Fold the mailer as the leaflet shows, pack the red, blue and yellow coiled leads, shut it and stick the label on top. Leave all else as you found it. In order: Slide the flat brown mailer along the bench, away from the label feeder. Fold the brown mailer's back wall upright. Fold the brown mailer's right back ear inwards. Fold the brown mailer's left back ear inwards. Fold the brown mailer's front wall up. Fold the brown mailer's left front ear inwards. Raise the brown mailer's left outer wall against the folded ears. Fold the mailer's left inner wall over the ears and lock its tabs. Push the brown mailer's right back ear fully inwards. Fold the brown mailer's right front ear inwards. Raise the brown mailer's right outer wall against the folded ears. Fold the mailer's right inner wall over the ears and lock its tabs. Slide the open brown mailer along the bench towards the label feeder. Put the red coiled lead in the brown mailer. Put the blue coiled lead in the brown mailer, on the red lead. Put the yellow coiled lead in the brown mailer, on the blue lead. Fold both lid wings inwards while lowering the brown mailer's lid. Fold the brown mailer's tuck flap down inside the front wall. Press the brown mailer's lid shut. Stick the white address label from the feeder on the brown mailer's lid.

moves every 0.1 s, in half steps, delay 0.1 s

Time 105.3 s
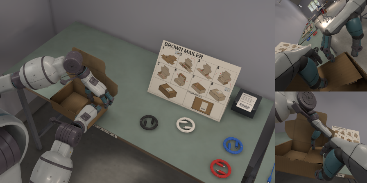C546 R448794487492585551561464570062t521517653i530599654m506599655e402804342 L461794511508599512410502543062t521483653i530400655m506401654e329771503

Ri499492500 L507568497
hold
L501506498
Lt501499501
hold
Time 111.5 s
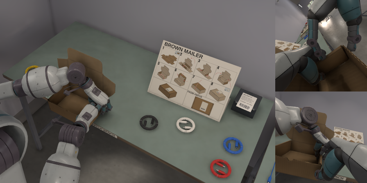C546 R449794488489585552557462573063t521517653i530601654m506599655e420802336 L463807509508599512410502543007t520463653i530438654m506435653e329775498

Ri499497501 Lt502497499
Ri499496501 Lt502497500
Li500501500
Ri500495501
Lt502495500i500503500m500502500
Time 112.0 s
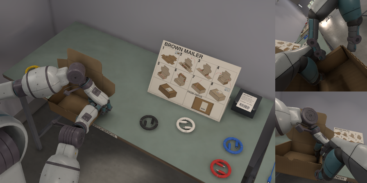C546 R449794488490584554556461573063t521517653i530601654m506599655e420802335 L463807509508599512410502543007t520464653i530438654m506435654e329775498

R500518507t500496500i500499501m500504500 Lt502486497i499509497m500504498
R497498501t500493500i499504501m500507500 Lt504474492i499517493m501508496
R507482476t500490500i499507501m500510500 Lt505463485i499523488m501512493
R526474443t500489500i499512500m500511500 Li497523488
R550472418t500489500i500512499m500511500 L508504514t505463485i496525488m500513494
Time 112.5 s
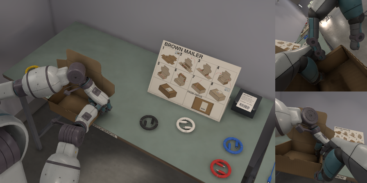C546 R449793487488585551557464574075t521510653i530605655m506606655e421802335 L463807509508599512410502543004t521462653i532439654m506437653e329775498

R571476419t500489500i500511499m500511500 L523502535i498525488
R565480444t500489500i500510499m500511500 L535502557500502500500
R541492476t500489500i500510500m500510500 L539504566
L537504565500502500500
L534502563500502500500
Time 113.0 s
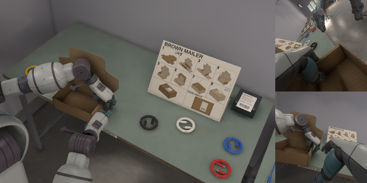C546 R462788471487586550557465575112t521492653i530625654m506624655e434794320 L469807518508599511410502543003t520462653i530439654m503438654e336771501

L528502550
L516502527
L506502506503502499500
hold
hold
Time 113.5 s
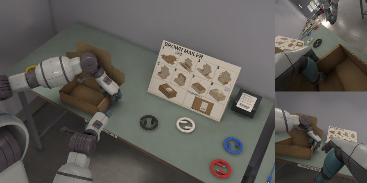C546 R462788471487586549557466575118t521489652i530627654m506627655e434794320 L475807528508599511410502545003t520462653i530439654m503439653e343767503

Lm504512493
B502496500
B506490500
B511483500
B515477500
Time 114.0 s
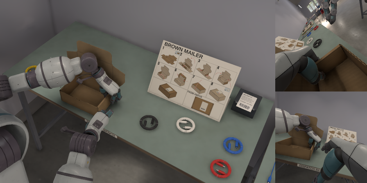C546 R463787471488586549557465575118t521489652i530627654m506627655e435795320 L476807528508599512411502545003t521462653i530439654m507438654e345767503

B519471500
B521467500
B523464500
B523462500
B524462500
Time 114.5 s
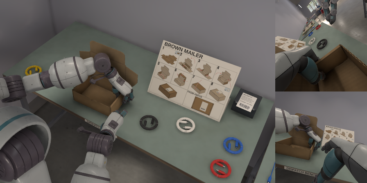C546 R480788472487586549557466575118t521489652i530627654m506627655e452794321 L493807529508599512411502545003t521462653i530439654m507438654e362767504

B523464500
B521467500
B518472500
B514477500
B510483500
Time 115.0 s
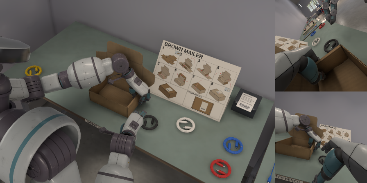C546 R501788472487586549557466575118t521489652i530627654m506627655e473794322 L514807529508599512411502545003t521462653i530439654m507438654e382767505

B506490500
hold
hold
hold
hold
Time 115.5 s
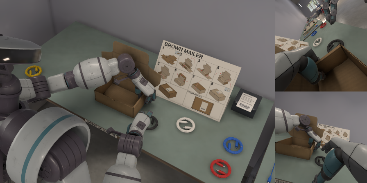C546 R507788472487586549557466575118t521489652i530627654m506627655e478794322 L520807529508599512411502545003t521462653i530439654m507438654e388767505

hold
hold
hold
hold
R542498486493504500500 L500500500t503478493i499514494m500507496
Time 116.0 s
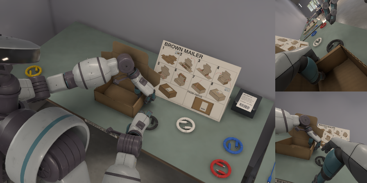C546 R506788473487586549557466575118t521489652i530627654m506627655e478794322 L519807529508599512411502545003t521462653i530439654m507438654e388767505

R583496469487508499500 Lt500498500i500501500m500501500
R611494461484512499500 Lt500501500i500499500m500499500
R611496461482512498500
R609494461482512498500 Lt500499499i500499500m500499499
R606494462482512498500 L499494502t501499499i500497500m500498500
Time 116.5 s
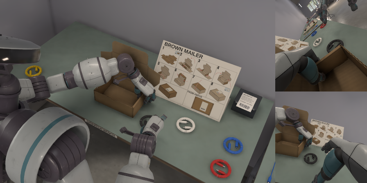C546 R522787467490590543561472574118t521489652i530627654m506627655e491790320 L519807529508599512411502545007t520465654i530439654m508437654e388767505

R607496463482512498500 L498454499t501502499i500489502m500495500
R607494463483512497500 L497406493t501503500i500482500m500488501
R609494461483510497500 L490378482t501505500i500476497m499485501
R607496460482510498500 L477386472499498502500t501507500i500487497m499485501
R607496460482512498500 L450418478497490501500t500508500i500486500m499487500
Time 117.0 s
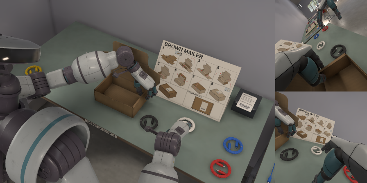C546 R552786455495596528568483571118t521489652i530627654m506627655e507782319 L518792528508599512411502545024t521470653i529426654m507425654e387763508

R606494462480512497500 L424450493496480500500t500509500i500489502m499488500
R606496462480512497500 L393484509493470500500t500510500i500488501m499489500
R606492465483512497500 L382492516492464502500t500511500i500489501m499489500
R606496462483512497500 L375500519492462502500t500511500i500489500m500489500
R609496461483512497500 L378502519493462500500t500511500i500489500m500489500
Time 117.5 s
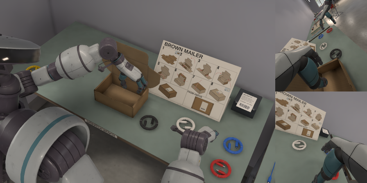C546 R579785445498599514575493566118t521489652i530627654m506627655e521773319 L498780527506599510404503527058t521484653i529406654m506406655e369765510

R609496461482512498500 L379502521493462500500t500511500i500489500m500489500
R602496464482510498500 L381502525493462500500t500511500i500489500m500489500
R566496477488506497500 L384504536494462501500t500511500i500489500m500489500
L385506546496462502500t500511500i500490500m500489500
R500500500 L386504552497462501500t500510499i500490500m500489500
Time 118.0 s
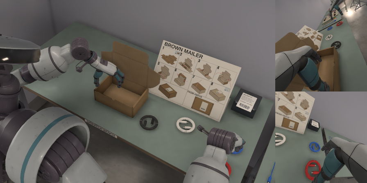C546 R603785436499600501580500560118t521489652i530627654m506627655e533763322 L471780531504600506400505498090t521500653i529389655m506390655e339768504

L386504552497462501500t501508499i500494501m500490500
L387506550499460502500t501505499i500492500m500492500
L389506551499460502500
L389504551499462502500
L388504553497462501500e419480464
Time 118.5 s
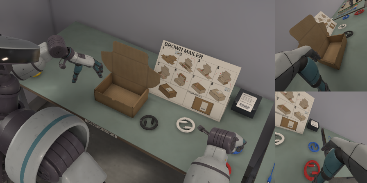C546 R604784436500600500580500560118t521489652i530627654m506627655e533763322 L440781545502600505408504462119t522513652i530373654m506373655e314765497

L388504553497462501500t500499500
L387506550497460501500t500498501
L386504552499460502500
L387506550499460502500
L388506553499462502500
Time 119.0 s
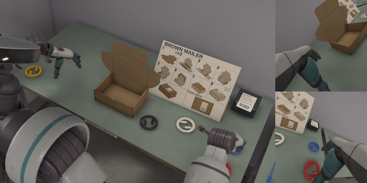C546 R604784436500600500580500560118t521489652i530627654m506627655e533764322 L412782558501600503426503433119t522512652i530373654m506373655e294758488

L389506551499462502500
L388506553499460502500e457484464
L387506550499460502500
L387506550497460501500
L387506550499462502500
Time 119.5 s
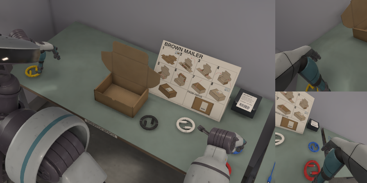C546 R604784436500600500580500560118t521489652i530627654m506627655e533763322 L386783570501600502449502414119t522511653i530373654m506373655e282753479

L388506553499462502500
L395506548499464502500
L431502532499476502500
hold
L499500502
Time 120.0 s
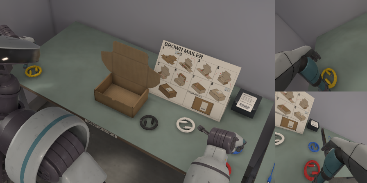C546 R604784436500600500580500560118t521489652i530627654m506627655e533763322 L359784582501600500479500402119t522511653i530373654m506373655e276751473

hold
hold
R501542498
R505582496
R503604495
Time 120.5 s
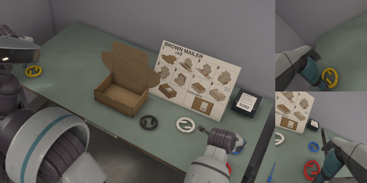C546 R604786436501600500580499560118t521489652i530627654m506627655e533764322 L358784583500600500481500402119t522511653i530373654m506373655e276751473

R504586498
R500572500 L500500500
R500562500
R500538500
R500516500
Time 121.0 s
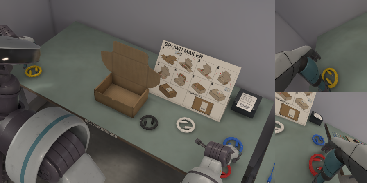C546 R605807435500600500580500560118t521489652i530627654m506627655e526770322 L358784582500600500480500402119t522511653i530373654m506373655e276751473

hold
L500500500500498500500
hold
hold
Rt500507501i500496500m500497500
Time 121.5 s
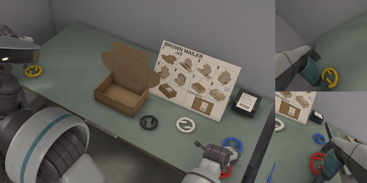C546 R605809435500600500580500560118t521489652i530627654m506627655e525771322 L358784582500600500481500402119t522511653i530373654m506373655e276751473

Rt500510501i500492500m500493500
Rt500512501i500490500m500490500
Rt500511500i500490500m500489500
Rt500503500i500495500m500488500
Rt500503500i500495500m500495500
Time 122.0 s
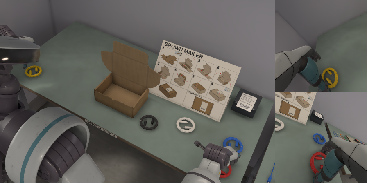C546 R605809435500600500580500560092t521503654i529614655m506616654e525771322 L358784583500600500481500402119t522511653i530373654m506373655e276751473

Rt500499500i501500500m500499500
Rt500515500i500492501m500497500
Rt501531499i500482501m500491500
Rt502542496i499474499m500487499
R501486498i499474499m500486499
R501458498t503540495i499473498m501485498
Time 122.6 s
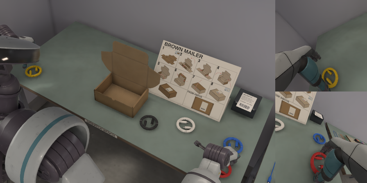C546 R605809435500600500580500560086t521505654i530612655m505613654e525771322 L358784583500600500481500402119t522511653i530373654m506373655e276751473

R500422500m501486499
R500394500t502538496i500474499
R484400514500494500500t502536496i500476499m501488499
R459428536500484500500t502533497i499478499m501489499
R431466558500474500500t502531498i499479500
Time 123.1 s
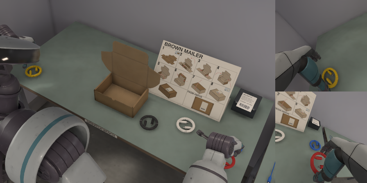C546 R603789437501600500579499562086t521505654i530612655m506612654e531765321 L358784582500600500481500402119t522511653i530373654m506373655e276751473

R416484571500466500500t501529499i499481500m500490500
R410492578500462500500t501527499i499482500m500491500
R407496579501462498500
R406496580501462498500t502531498i499480500m501490499
R406496580501462498500t502533497i499478499m501489499
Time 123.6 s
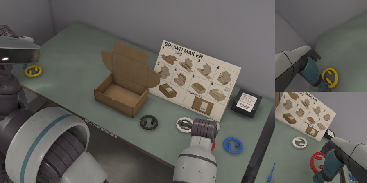C546 R582786454502600500557499582087t521505654i530612655m505612655e535764327 L358784583500600500481500402119t522511653i530373654m506373655e276751473

R407494579502462501500t502534497
R407496579502462501500t502533497
R407494579502460501500e506516563
R406494580503460499500t502531498i499480500
R406496580503462499500
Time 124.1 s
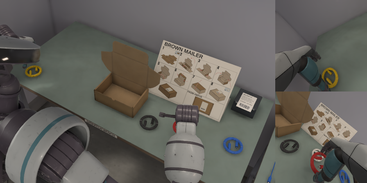C546 R558784474503600501527498596086t522505653i530612655m506612655e538766339 L358784583500600500481500402119t522511653i530373654m506373655e276751473

R407496579501462498500t501529498i499481500m501491499
R408496580500462500500
R407494582502462501500
R406496580503462499500t501528499
R407496579503462499500
